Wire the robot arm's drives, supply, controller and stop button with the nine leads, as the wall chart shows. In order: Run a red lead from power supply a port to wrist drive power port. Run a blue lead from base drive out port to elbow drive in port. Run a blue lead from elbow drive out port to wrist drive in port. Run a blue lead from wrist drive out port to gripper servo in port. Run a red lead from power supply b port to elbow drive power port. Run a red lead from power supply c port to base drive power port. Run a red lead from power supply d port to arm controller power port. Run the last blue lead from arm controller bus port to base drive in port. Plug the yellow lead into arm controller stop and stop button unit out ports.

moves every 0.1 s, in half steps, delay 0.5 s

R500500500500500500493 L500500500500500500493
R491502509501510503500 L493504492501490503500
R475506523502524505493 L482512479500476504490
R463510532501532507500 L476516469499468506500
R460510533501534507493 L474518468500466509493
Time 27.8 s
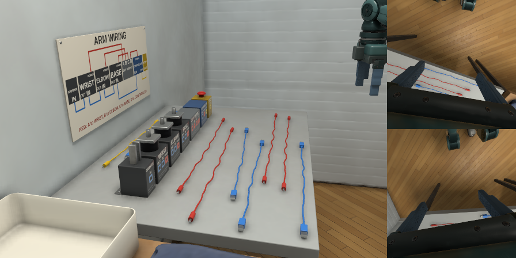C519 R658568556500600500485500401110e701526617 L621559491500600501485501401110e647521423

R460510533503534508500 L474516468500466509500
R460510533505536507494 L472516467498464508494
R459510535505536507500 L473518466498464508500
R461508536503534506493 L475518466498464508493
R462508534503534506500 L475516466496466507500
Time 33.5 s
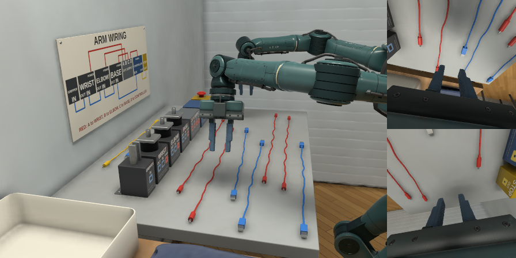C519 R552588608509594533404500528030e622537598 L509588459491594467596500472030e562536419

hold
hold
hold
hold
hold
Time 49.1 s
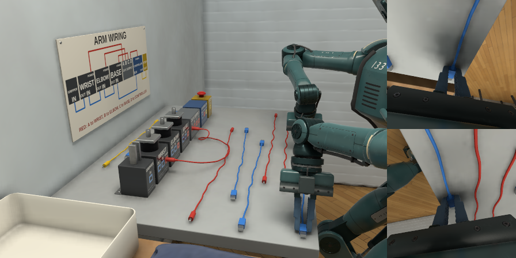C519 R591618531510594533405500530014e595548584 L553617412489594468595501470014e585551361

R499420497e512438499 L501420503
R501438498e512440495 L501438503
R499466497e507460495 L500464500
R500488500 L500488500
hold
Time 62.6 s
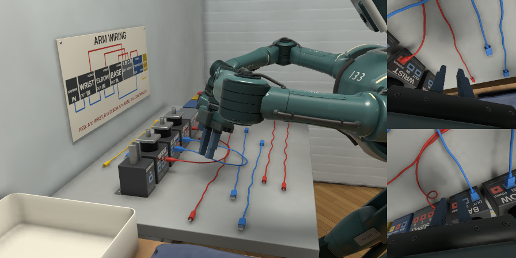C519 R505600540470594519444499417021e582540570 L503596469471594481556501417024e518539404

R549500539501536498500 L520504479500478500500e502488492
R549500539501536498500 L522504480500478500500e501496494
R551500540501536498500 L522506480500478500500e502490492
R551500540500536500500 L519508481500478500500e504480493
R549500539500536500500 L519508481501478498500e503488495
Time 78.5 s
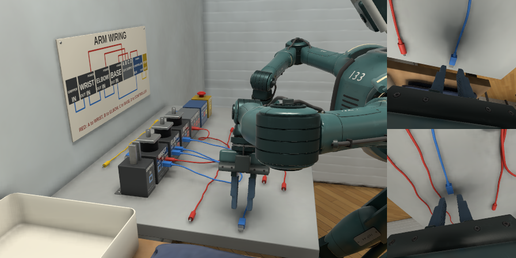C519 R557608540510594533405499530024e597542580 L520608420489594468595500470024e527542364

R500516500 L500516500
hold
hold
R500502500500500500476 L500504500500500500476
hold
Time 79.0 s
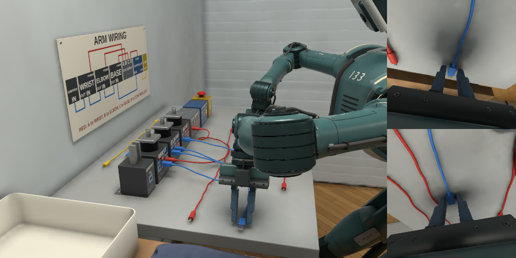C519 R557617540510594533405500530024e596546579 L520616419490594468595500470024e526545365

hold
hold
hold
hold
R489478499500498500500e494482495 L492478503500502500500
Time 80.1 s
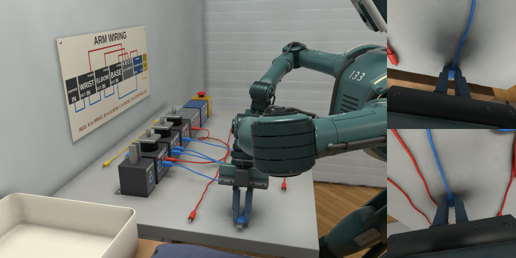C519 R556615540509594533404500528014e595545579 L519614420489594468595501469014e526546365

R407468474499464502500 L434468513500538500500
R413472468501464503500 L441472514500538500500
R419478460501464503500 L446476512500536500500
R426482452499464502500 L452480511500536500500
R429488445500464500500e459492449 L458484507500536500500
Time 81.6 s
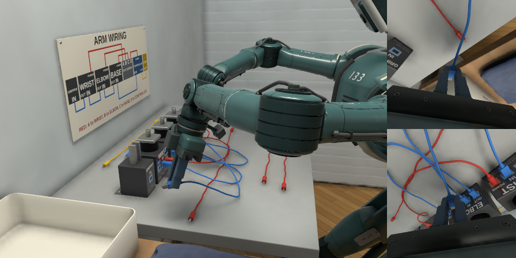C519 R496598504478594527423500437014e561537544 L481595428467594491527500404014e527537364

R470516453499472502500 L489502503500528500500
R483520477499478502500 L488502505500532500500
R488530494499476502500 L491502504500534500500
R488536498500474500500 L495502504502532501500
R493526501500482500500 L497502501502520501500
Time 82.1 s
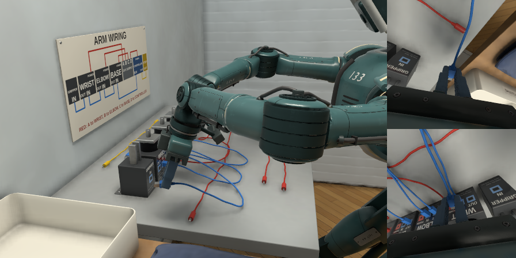C519 R483601480471594519448501415014e553542523 L477595429465594500499500400014e528539362

hold
R500500500
R500500500
hold
R499500502
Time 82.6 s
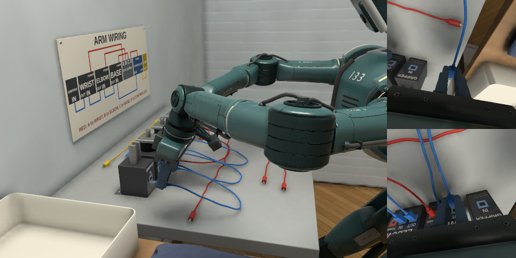C519 R478608475467594511469500405014e552547519 L475595430466594511471500404014e529541359

R492500503
R487500502
R486500502
R485498503
R485498503
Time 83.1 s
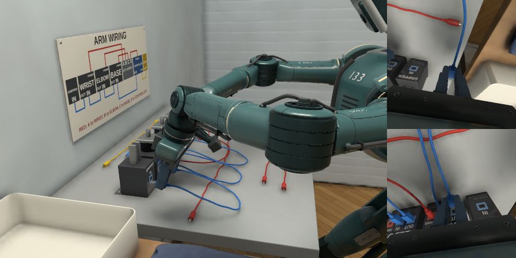C519 R478608475467594511470500405014e552548519 L474595430466594511470500405014e530541359

R484498505
R484498505
R478498507
R477496506
R473496508 L499502502
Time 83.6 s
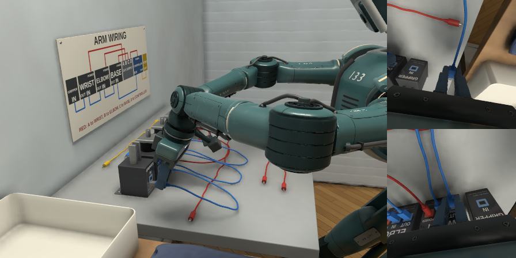C519 R475608476467594511470500405014e551548517 L474595430466594511470500405014e530541359

hold
R481496506
hold
hold
R492498503
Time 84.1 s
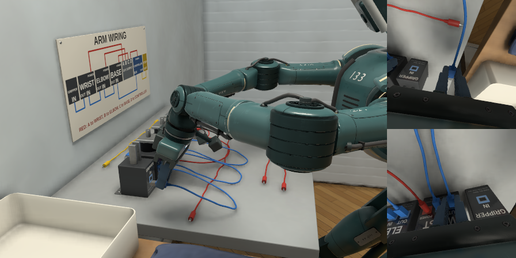C519 R472608477469594510470500405014e551549513 L475595430466594511470500405014e530541359

R503500499
R505500498
hold
hold
R503500499500500500510
R501500498500500500507
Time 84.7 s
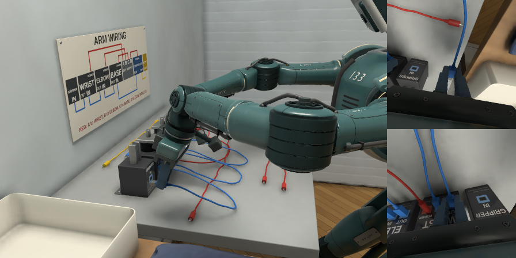C519 R472608477468594511470500405014e551549513 L475595431466594511470500405014e529541359

R503496499
R504488500
R515468501 L501500503
R529452506500504500500 L501502512
R547456531500516500500 L501508541
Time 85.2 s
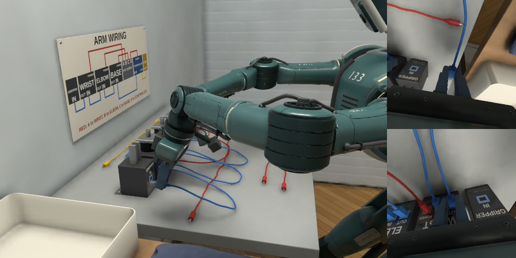C519 R472608477466593511470500405020e551549515 L474595431466594511470500405014e529541359

R561468561499526497500 L501516571e469490558
R567476580499532497500 L502518587e465494572
R570478582500534500500 L502518587e468498574
R564482572500534500500 L502522578500500500500e473508569
R551486563501534498500 L500528565
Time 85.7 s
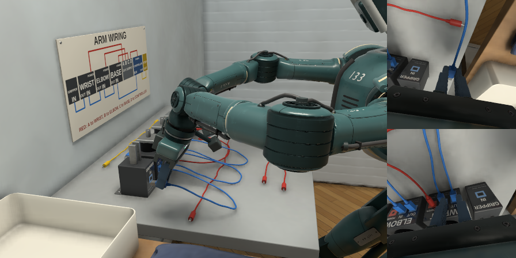C519 R477600477466593511468500405021e552545519 L475596432466594511470500405014e529541360

R532492546501532498500 L495536545
R516498529501530498500 L492538525
R507500513501518498500 L493524510
L497510501
L500500500
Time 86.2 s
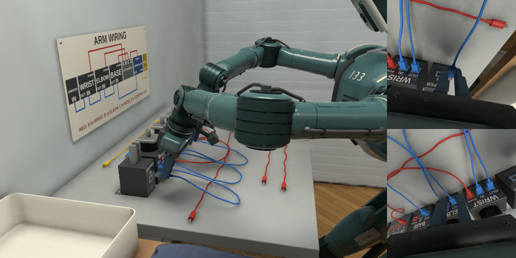C519 R494594496470593520442499419021e559537540 L475601454467594510470500405014e521540377

hold
hold
hold
L495498502
L488498505
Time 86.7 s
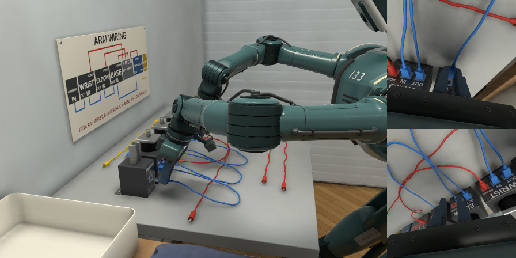C519 R498593502475594525429500430021e561535544 L474608459467594510470500405014e519544384

L486498506
L487500504
L487500504502500501500
L485498503
L482496504
L479496505
L478494507
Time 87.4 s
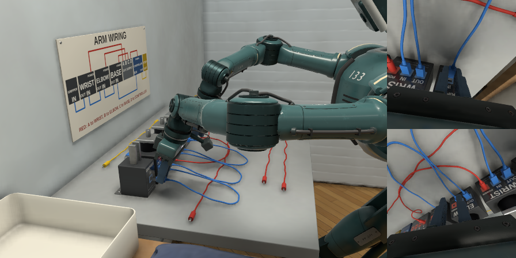C519 R498594502475594525429500430021e561535544 L472607460467594510470500405014e519544385

L476494508
L478494507
hold
hold
L493496501
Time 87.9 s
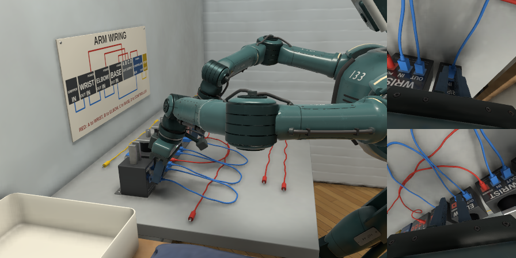C519 R498593501475594525429500430021e561535543 L469607460468594510470500405014e518545387

L503498499
L505500498
hold
hold
R510500519500508500500 L503498499499500497510
R518502539500516500500 L502498501499500497507
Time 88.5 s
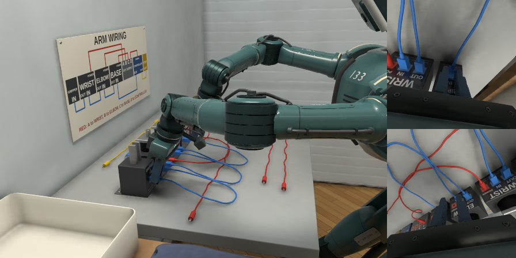C519 R498593502475594525429500430021e561535543 L468607461468594510470500405014e518545388

R521504550500518500500 L503494499500500500500
R523506551500518500500 L504488497
R526506554500520500500 L514470491500494500500
R527504557500522500500 L524456485500488500500
R528504560500522500500 L525466477500478500500
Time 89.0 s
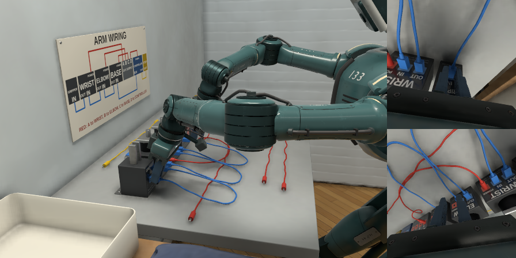C519 R498594503476594526428500431021e561535545 L468607461467594511470501405017e518545387

R526506559500522500500 L522486471500468500500
R526506559499524497500 L518498471498462499500
R528506558499524497503 L518500471498462499500
R528506558500522500500 L518500471500462500500
R527506557500522500500 L518498469500462500500e504488493
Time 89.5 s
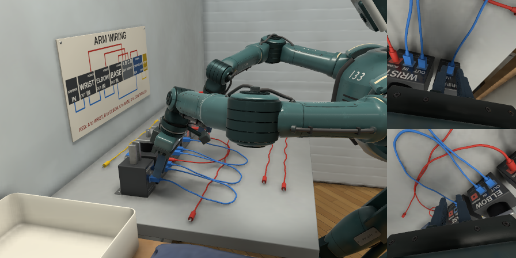C519 R505595517480594529416500445021e567535554 L471601459466594510474501403021e519542385

R527504557500522500500 L520500470500462500500
R528504560500522500500 L519500472500464500503
R528504560500522500500 L518500471498464499500
R527506557500522500500e533496524 L518500471498462499500
R527506557501522498500e530496520 L520500470500462500500
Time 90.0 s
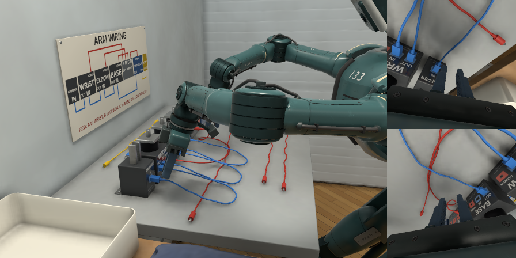C519 R512596532487594532407500464024e575536564 L476600451465594498506501400021e520540382

R527504557501522498500 L520500470500462500500
R527504557500522500500 L521500473500464500500
R527506557500522500500 L520502474500464500500
R527506557500522500500 L518502473500462500500
R527508557500522500500 L518506473499462497500
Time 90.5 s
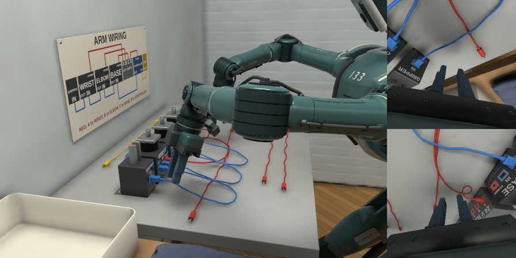C519 R520598548494594534401499484024e585537572 L481599443468594486540500408024e521538380

R526512554500522500500 L519508476499464497500
R524518549500522500500 L517510480500464500500
R521520542500520500500 L514514482500462500500
R517524536500518500500 L513520484500462500500e498504504
R513526527500514500500 L511526488500464500500
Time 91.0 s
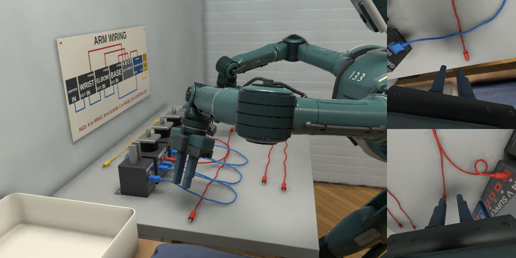C519 R527599563501594534400500504024e593539577 L486600436474594477569501428024e522538377

R510528519501512498500 L506526492500466500500
R505518512 L503518495500478500500
R502506505502502501500
hold
hold
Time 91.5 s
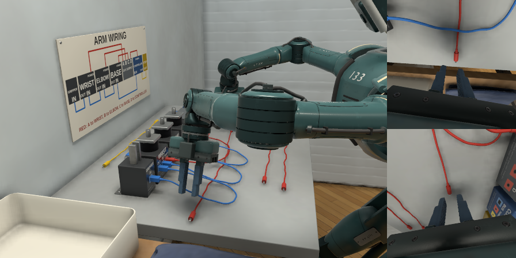C519 R534605576508594533403500525024e600542581 L491604430486594469591500459024e521540377

R500516500 L502518501500500500500
R502534501 L502536501
R502538501 L502540501
R502532501 L500532500500498500500
R502528501 L501528498
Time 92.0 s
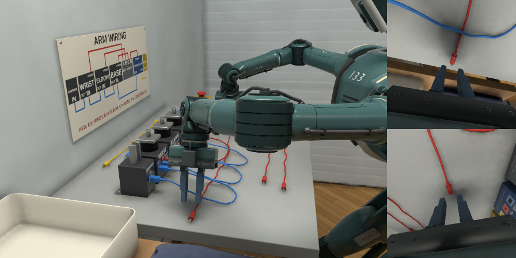C519 R535608578510594533404500529024e601543581 L492607429490594468596500471024e521541377

R500526500 L501526498
R500516500 L500516500
hold
R500504500498500499500
R500504500498500499476 L500504500500500500476
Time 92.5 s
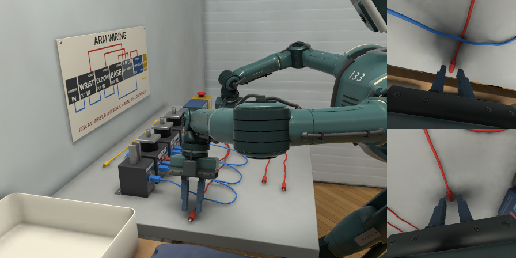C519 R536615579510594533404500529024e600546581 L492614429490594467596500472024e520545378

hold
hold
hold
hold
hold
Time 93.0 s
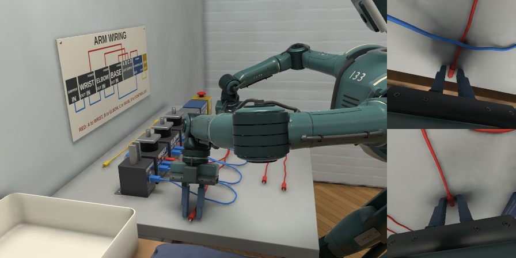C519 R536618579510594533404500529024e599547581 L492617429490594467596500472023e520546378

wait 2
R510480498 L508480497500502500500
R524456492500496500500 L522456493500504500500
R551442484500490500500e554474517 L548440487500510500500
R574444475500484500500 L570442482498516499500
R586448470500482500500 L580446481498520499500
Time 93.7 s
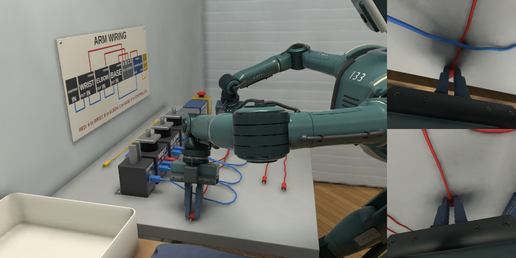C519 R536618579510594533404500529011e600547581 L492617429490594468596500472011e520546378

R587450471501480498500 L580448481501520498500
R576456475501482498500 L571456481501516498500e521474468
R560464480501486498500 L558464485498512499500
R535480489 L533480493498508499500
L513494498
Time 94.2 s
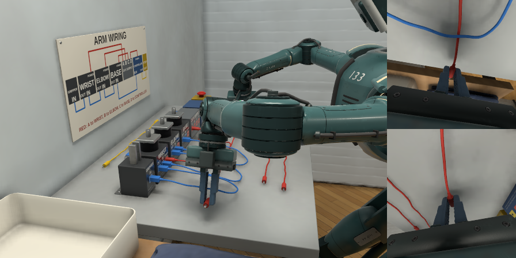C519 R548606574506594534402499520011e610543584 L503605426487594468593501463011e523541372

R501500498498500499500
hold
R500500500
hold
hold
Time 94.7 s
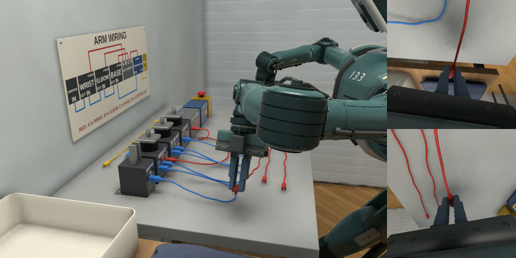C519 R563597569502594535400499508011e627544587 L518597422483594470588501452011e528536364

B500498500
B499494500
B498488500
B498482500
B498477500
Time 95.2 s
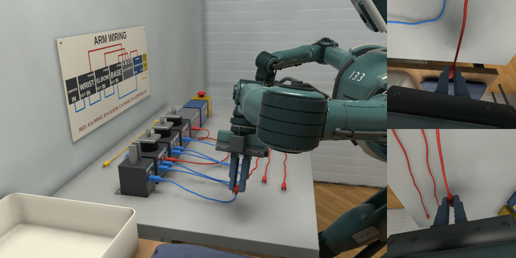C519 R563597569503594534400500508011e627544587 L518597422483594470588500452011e528536364

B497473500
B496469501
B496466501
B496464500
B496464500
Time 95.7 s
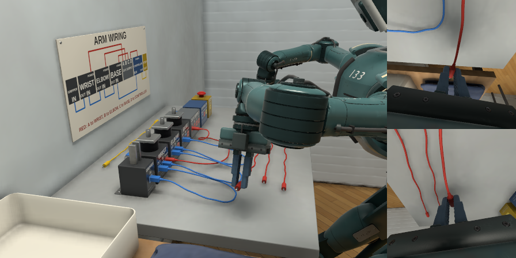C519 R565597574503594534400500508011e629544591 L520597427483594470588500452011e530536368

B496464500
B496464501
B496466501
B496468500
B497472500
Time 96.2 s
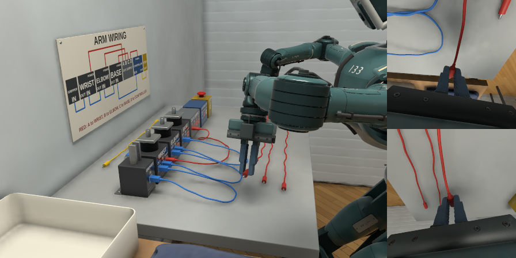C519 R573597592502594534400500508011e637544610 L528597445483594470588500452011e538536387

B497476500
L498500499 B498481500
B498486500
B499492500
hold
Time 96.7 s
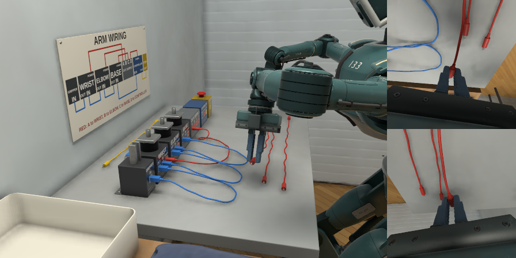C519 R579597607502594534400500508011e643544623 L535597460483594470588500452011e544536400

hold
hold
hold
hold
hold
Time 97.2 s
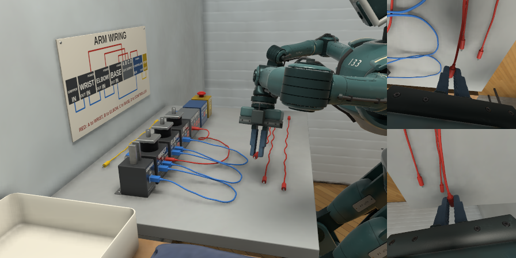C519 R583597614502594534400500508011e647544632 L538597467483594470588500452011e548536409

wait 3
R468498497500490500500 L475498514500510500500
R437496492500478500500 L446498526500522500500
R413496489500470500500 L425498535500530500500
R403496488500468500500 L420498541500534500500
R398496487499466502500 L418496545500536500500
R399496486499464502500e432482478 L418496545502536501500
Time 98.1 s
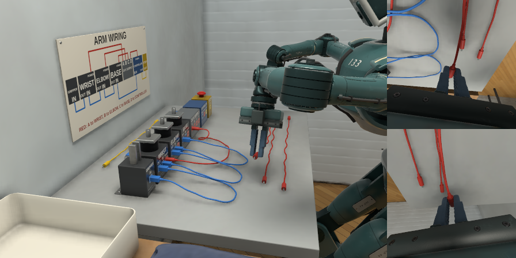C519 R582597614502594534400500507011e646544632 L537597467483594470588500452011e548536409

R405496480499464502500 L423498543502536501500
R409496471501466503500 L431500545501536503500e488496536
R416500463502466501500 L441500548499536502500
R421502457500466500500 L447500549500536500500
R427504446499464502500 L457506548502536501500
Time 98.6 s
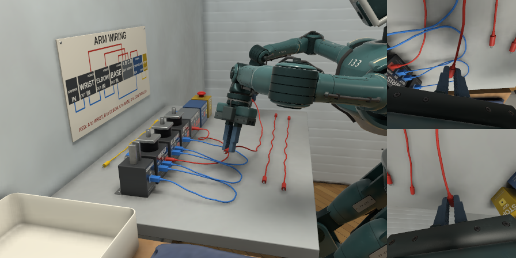C519 R558596611493594533402500479011e629540629 L517596478476594476570499429011e544536417

R430504436499464502500 L465506549502536501500
R437506426500464500500 L476506551500536500500
R443508418500466500500 L482508552500536500500
R448510414499466502500 L487510552502536501500
R449510412499466502500 L489512551502534501500
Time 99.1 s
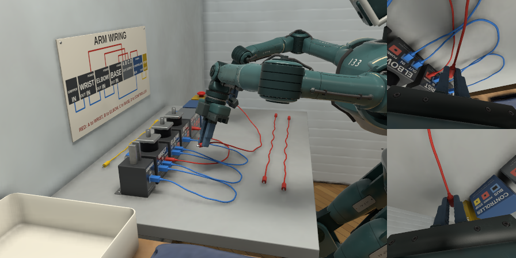C519 R535596602483594529414500450011e611538622 L501596490470594485544500410011e541536427

R451512413500466500500 L490512549500534500500
R451514416500466500500 L491514547500534500500
R459518436499466502500 L493518539500534500500
R470526457499468502500 L490526531502532501500
R481534481499470502500 L490534519502530501500
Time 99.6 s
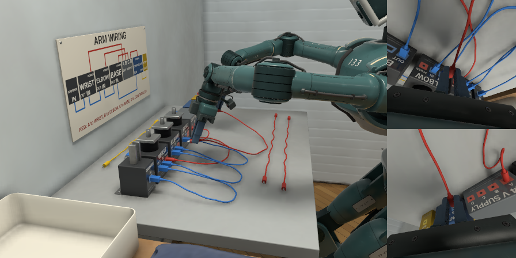C519 R518598582474594522434500425011e596539611 L495598504466594496512500401011e539539435

R487538495500472500500 L492538511500528500500
R493526501500482500500 L494526503500518500500
hold
hold
hold
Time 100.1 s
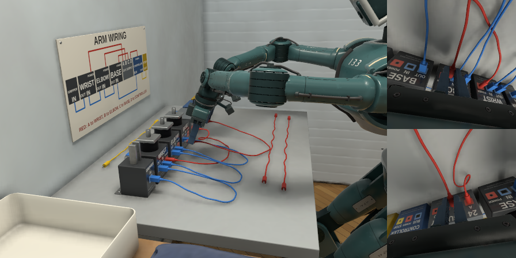C519 R507605564468594513463500407011e586544600 L493604515466594508478500402011e538544441

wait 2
R490500506501500503500 L490498506502502501500
R480500512 L479496509
R480502512 L479498509502500501500
R486500506 L485500508
R487498502 L487500504
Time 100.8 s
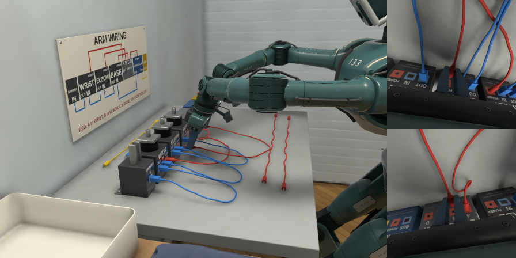C519 R506608564468594510470500405011e586546600 L492608515467594510471500404011e538546441

R485498503 L487498504
R482496504 L484496505
R479494505 L481496506
R478494507 L478494507
R476494508 L476494508
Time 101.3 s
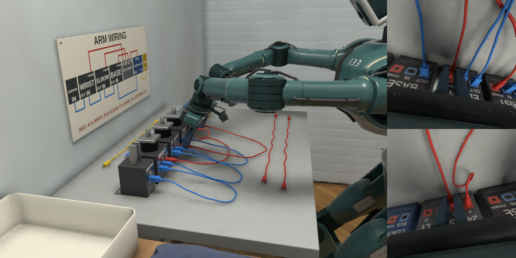C519 R503608567467594510470500405011e585546599 L488607517466593511470501405011e537546443

R479494505
R482494504501500507500
hold
hold
R492496503 L493498501
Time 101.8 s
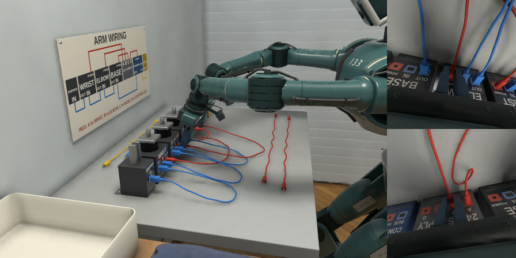C519 R500608567469594510470500405011e583547596 L486607518468594511470501405011e537547446

R503500499 L503500499
R505500498 L505500498
hold
L503500499
hold
